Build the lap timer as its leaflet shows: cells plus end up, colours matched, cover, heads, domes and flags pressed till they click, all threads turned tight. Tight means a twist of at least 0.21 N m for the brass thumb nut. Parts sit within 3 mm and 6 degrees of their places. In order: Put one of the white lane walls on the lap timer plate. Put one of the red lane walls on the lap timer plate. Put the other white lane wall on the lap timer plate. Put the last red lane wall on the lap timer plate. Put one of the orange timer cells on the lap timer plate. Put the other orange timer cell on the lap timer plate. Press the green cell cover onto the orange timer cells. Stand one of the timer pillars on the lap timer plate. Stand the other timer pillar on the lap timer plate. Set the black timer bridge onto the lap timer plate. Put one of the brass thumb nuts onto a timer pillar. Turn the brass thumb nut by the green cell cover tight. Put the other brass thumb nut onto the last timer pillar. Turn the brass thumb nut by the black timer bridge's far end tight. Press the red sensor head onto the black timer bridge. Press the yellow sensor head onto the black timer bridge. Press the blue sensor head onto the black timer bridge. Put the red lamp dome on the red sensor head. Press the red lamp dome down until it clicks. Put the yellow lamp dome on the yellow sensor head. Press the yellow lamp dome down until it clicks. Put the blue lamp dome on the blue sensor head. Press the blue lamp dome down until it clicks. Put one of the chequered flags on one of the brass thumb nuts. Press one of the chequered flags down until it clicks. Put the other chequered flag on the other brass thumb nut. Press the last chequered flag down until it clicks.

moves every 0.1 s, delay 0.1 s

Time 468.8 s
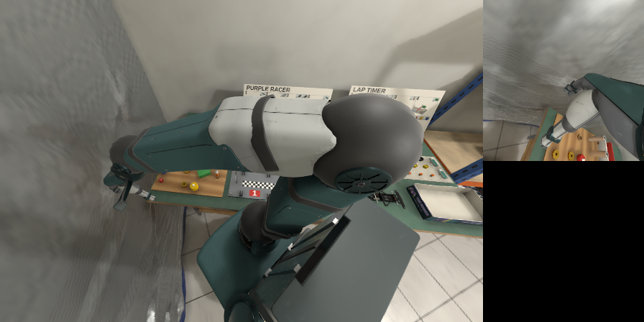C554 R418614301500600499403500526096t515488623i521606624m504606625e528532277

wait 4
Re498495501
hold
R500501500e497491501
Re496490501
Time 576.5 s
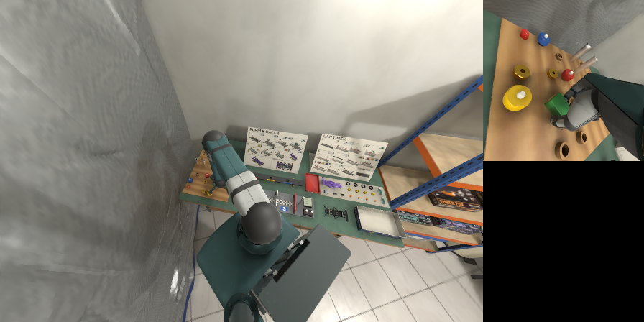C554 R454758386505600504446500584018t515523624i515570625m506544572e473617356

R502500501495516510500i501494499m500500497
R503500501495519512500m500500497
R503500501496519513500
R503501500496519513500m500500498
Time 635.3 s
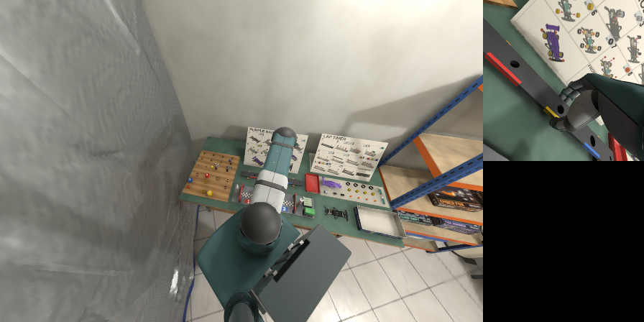C554 R553758399512599498519500598039t515519625i524573625m506573625e541617361

R500473500
R500461499t501517496m500493498
R499450497t501519496i499491498m500492498
R498444491t501521495i499490498m500491497
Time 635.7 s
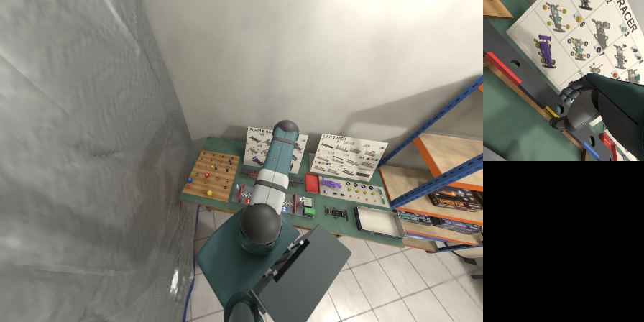C554 R553746399512599498519500598039t515520625i524573625m506574625e541606360

R494451475t501521495i499489498m500490497
R489463458
R486477447500501500500
R486487443
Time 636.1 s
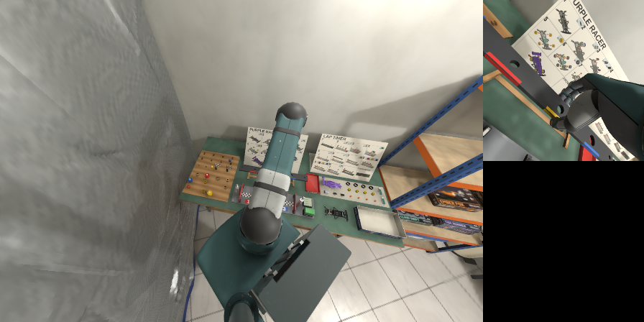C554 R550726389512599498519499598038t514520624i524573625m507574625e540585355

R487492446499501499500
R488494452
R491495465
R494497478
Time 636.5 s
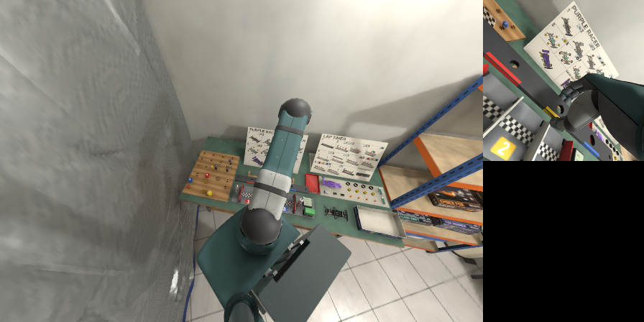C554 R544721365513599498521499598038t514520624i524573625m507574625e541582353

R498499490
R500500497
hold
hold
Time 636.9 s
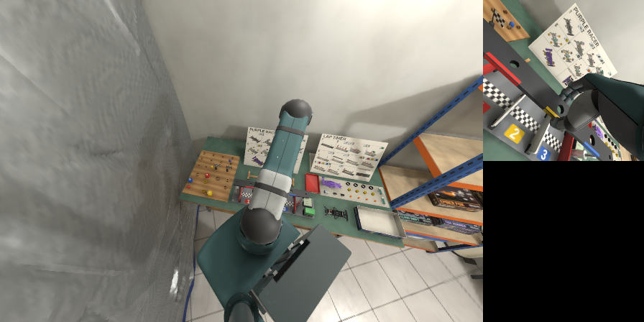C554 R542720359513599497521500598038t514520624i524573625m507574625e542583353

hold
hold
hold
R500504499500501500500
R499509498501501501500
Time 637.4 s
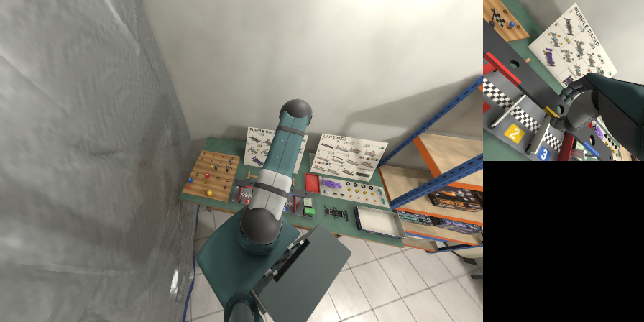C554 R542720359513599497521500598038t514520624i524573625m507574625e542583353

R499511499
R500511500
R500510500
R500508500
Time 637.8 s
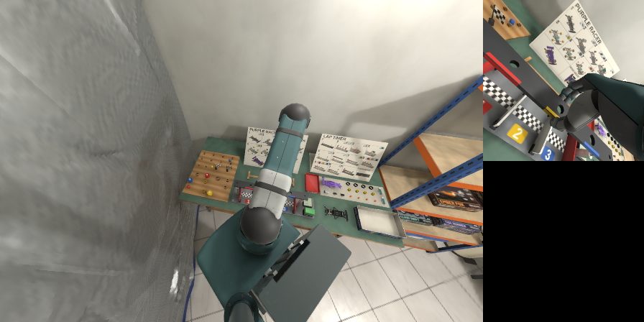C554 R542725359513599498522499598038t514520624i524573625m507574625e543588355

R500507500
R500506499500500500500
hold
R500500500
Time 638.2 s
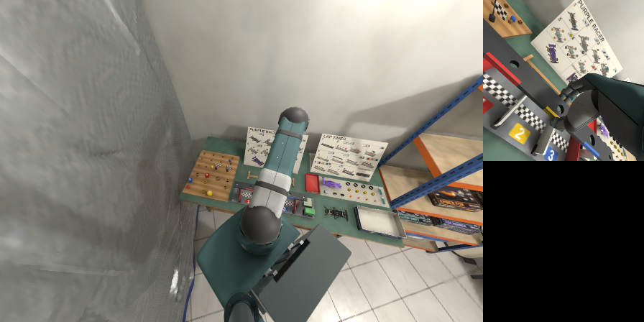C554 R542729359513599498522499598038t514520624i524573625m507574625e543592356

hold
hold
R500505500
R500510500
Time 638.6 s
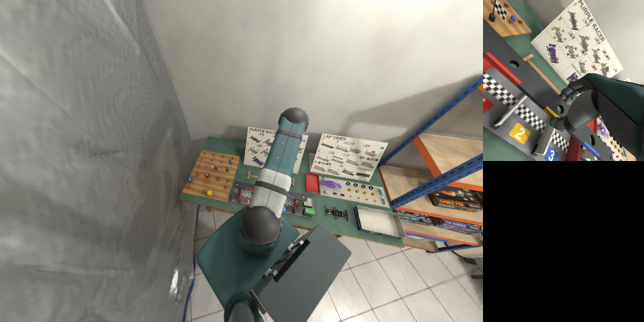C554 R542729359513599498522499598038t514520624i524573625m507574625e543592356

R500513500
R500514500
R500511500
R500507500
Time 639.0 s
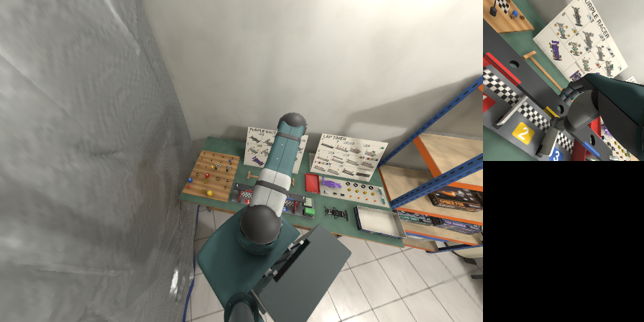C554 R542735359513599498522499598038t514520624i524573625m507574625e544598358

R500504500
hold
Rt503521495
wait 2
Rt501511498i499495499m500495498
Rt499500500i500499500m500499500
Rt500498500i500502500m500502500
Rt500496500i500504500m500504500
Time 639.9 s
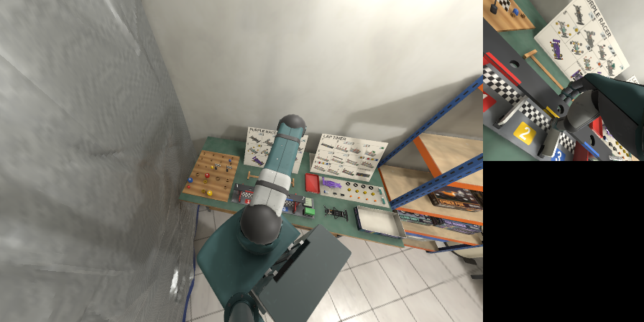C554 R542737359513599498522499598041t514518625i524574625m507574625e544601358

Rt501496500i500506500m500506500
Ri500504500
Rm500501500
hold
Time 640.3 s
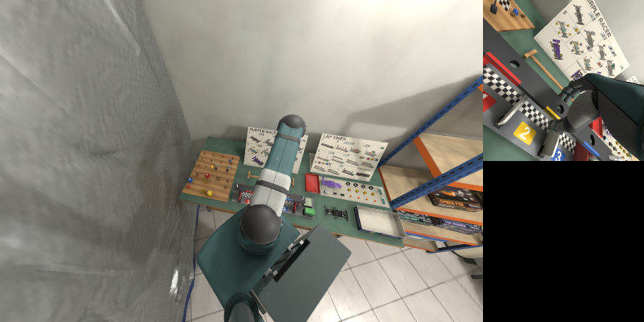C554 R542737359513599498522499598050t515514625i524580625m507580625e544601358

R500497500
R500491500
R500487499
R500487500
R500490500
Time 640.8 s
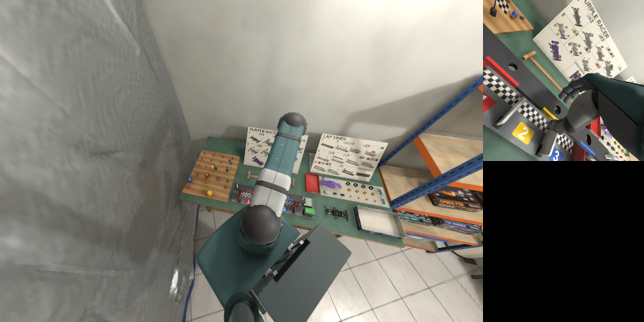C554 R542733359513599498522499598050t515514625i524580625m507579625e544597358

hold
R500499500
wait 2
Ri499501500m499499500
Rt500494501i498508501m499490497
